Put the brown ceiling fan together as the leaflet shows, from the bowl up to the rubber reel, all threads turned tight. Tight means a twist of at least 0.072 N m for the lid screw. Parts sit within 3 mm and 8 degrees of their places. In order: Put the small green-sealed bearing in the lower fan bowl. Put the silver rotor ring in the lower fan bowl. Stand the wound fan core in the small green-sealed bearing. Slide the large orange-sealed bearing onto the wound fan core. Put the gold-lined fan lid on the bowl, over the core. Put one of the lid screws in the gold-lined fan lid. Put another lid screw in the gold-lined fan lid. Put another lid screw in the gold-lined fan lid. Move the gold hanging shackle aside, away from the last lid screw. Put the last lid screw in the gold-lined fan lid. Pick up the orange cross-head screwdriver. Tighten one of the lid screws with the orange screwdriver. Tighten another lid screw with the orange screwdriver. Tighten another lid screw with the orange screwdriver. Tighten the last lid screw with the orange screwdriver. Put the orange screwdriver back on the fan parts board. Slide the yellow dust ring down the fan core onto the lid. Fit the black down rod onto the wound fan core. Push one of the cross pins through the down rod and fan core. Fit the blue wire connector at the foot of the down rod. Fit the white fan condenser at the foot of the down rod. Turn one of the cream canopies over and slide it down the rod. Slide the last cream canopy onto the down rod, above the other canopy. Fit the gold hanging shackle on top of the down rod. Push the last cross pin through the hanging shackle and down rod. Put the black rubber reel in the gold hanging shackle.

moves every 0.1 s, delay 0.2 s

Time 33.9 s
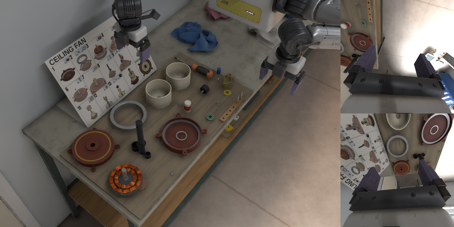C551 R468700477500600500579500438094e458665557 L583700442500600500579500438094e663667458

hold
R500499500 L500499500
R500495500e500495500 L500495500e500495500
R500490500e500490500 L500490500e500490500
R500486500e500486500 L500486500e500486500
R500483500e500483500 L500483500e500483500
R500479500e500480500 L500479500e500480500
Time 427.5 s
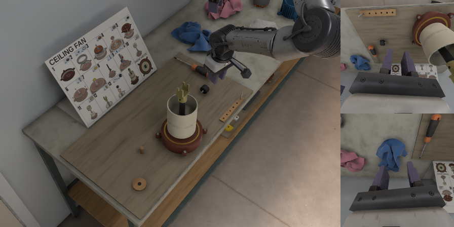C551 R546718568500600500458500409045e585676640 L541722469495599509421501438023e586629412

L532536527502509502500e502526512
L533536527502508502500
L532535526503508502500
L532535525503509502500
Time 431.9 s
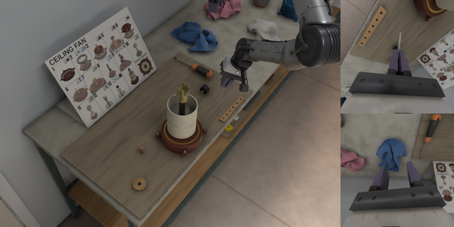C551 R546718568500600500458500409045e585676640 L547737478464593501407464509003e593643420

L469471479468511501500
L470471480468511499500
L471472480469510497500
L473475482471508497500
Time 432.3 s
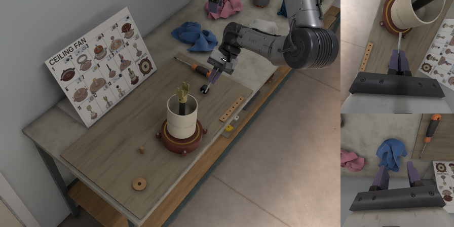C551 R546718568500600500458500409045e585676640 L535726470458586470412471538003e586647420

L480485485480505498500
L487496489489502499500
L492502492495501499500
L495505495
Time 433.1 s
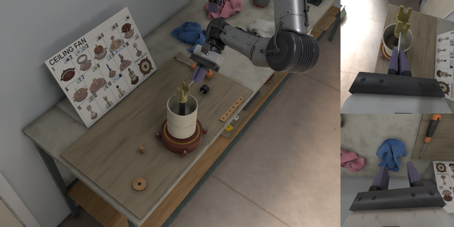C551 R546718568500600500458500409045e585676640 L520715458455564438419501559003e577651422

hold
L499507499500500500509
L499513499
L498514499
L498512498
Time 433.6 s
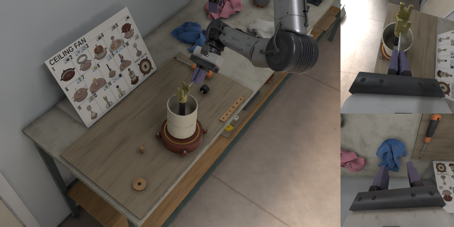C551 R546718568500600500458500409045e585676640 L520716458455564438419500559003e577652422

L497507496
L496502495501500500509
L496500496
L498500497
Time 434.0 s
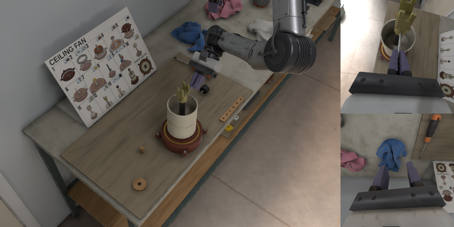C551 R546718568500600500458500409045e585676640 L519721457455564438419500559004e577653423

hold
hold
hold
L498500497
L496499494
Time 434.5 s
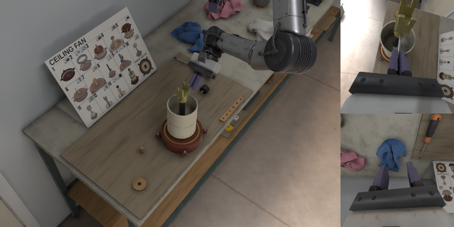C551 R546718568500600500458500409045e585676640 L518721456455565438419500559004e576653423

L494499492
L493500491
L493500491
L494499492
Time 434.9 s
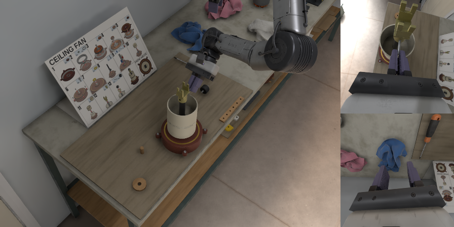C551 R546718568500600500458500409045e585676640 L517721454455565438419500559004e576651422

L496500494
L497500496
hold
hold
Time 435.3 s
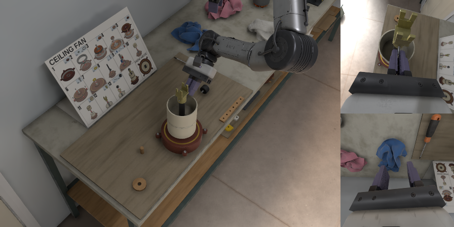C551 R546718568500600500458500409045e585676640 L514721450455565438419500559004e576650421

hold
L500500500500500501510
hold
hold
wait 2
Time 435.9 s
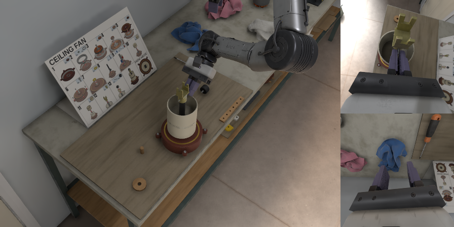C551 R546718568500600500458500409045e585676640 L514721450455564438419499559004e576650421

hold
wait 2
L504499505
L507498510500500499500e498502501
L510499516502501498500e498503502
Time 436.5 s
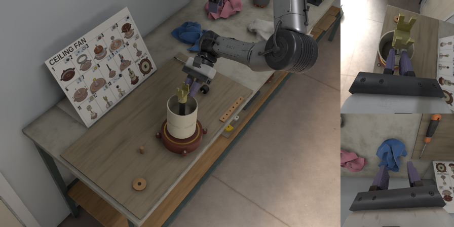C551 R546718568500600500458500409045e585676640 L514721450455564438419499559014e576650421

L510501520504501497500
L513515529509500493500
L515529537514500489537
L516536541516501487500
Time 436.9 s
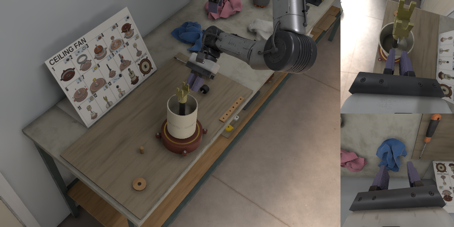C551 R546718568500600500458500409045e585676640 L517721456456567441420500559014e576651422

L517537542517502486500
L517537543518501486500
L516537543518501486500
L517537544518502486500
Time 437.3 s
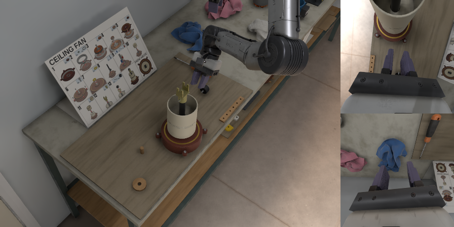C551 R546718568500600500458500409045e585676640 L524735473470586459420501561025e574660428

L517536543518502487500
L515533540516501488500
L513530535514501489500
L509524523510501493500
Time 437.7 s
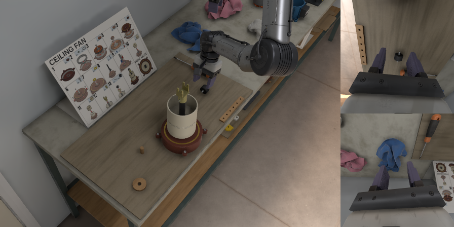C551 R546718568500600500458500409045e585676640 L531750490486597481422501562051e571668436

L505518510505500497500
L502512502
L500507500
L499503500
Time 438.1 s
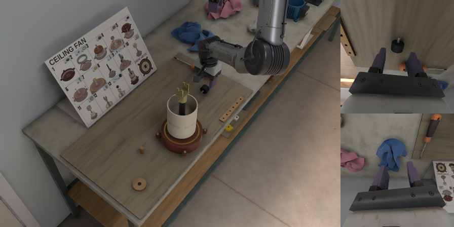C551 R546718568500600500458500409045e585676640 L536763503499600500422500563051e569674442

hold
hold
hold
hold
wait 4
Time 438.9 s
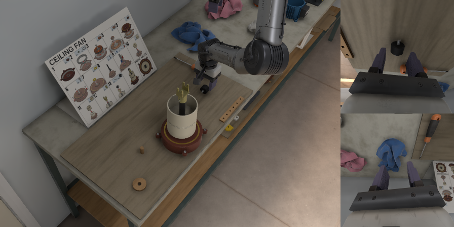C551 R546718568500600500458500409045e585676640 L536765503499600500422500563051e569674443

L500507499500499499493
L500514499501498499500
L500516500
L500514500
L500509500
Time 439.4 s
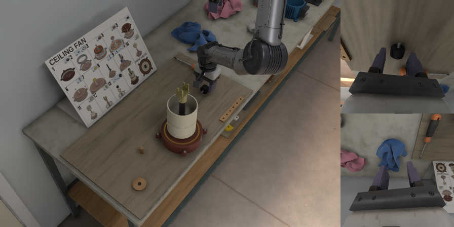C551 R546718568500600500458500409045e585676640 L536769503500600501421500562047e568675444

L500504500
hold
hold
L500500500500500500460
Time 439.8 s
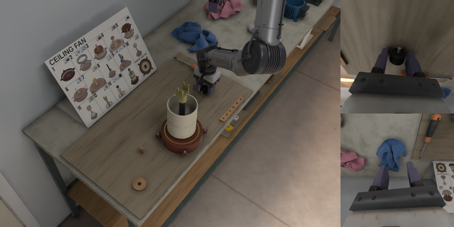C551 R546718568500600500458500409045e585676640 L536772503500600501421500562044e568677446

L500500500500500500460
L500500500500500500460
hold
hold
L500500500500500500462
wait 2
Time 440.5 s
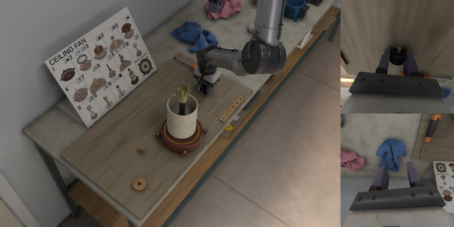C551 R546718568500600500458500409045e585676640 L536772503500600501421500562034e568677446

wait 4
L500490499
L498478496
L494467487
L491459480e498476472
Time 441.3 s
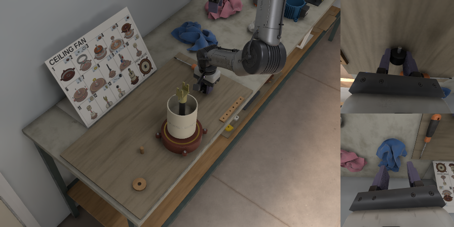C551 R546718568500600500458500409045e585676640 L536771503500600501421500562031e568676445

L489454476500499499500
L488453474
L488453474
L488453473
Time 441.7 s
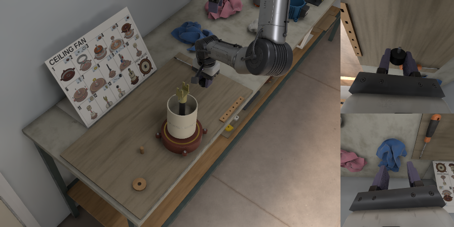C551 R546718568500600500458500409045e585676640 L533756497500600501421500562031e568666434

L488453473500499500500
L488453474
L488453474
L488454473
